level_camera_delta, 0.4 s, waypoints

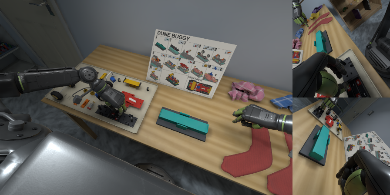R 396 519 237, -12 95 29, -80 -27 54, 0, tips 21 45 80, 17 48 125, 6 43 75, -10 40 66, -22 39 60. L -143 555 309, 0 100 0, -93 0 38, 15, tips 15 -32 124, 23 -61 125, 6 -61 126, -10 -40 66, -21 -39 60. Base. Head 22 55. Camera 624, 0 82 58, 100 0 0

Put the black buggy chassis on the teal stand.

R500500500t500500500i500501500m500500500r500500500l500500500 L506544499501498501501t500500500i500501500m500500500r500500501l501501500 B500500500
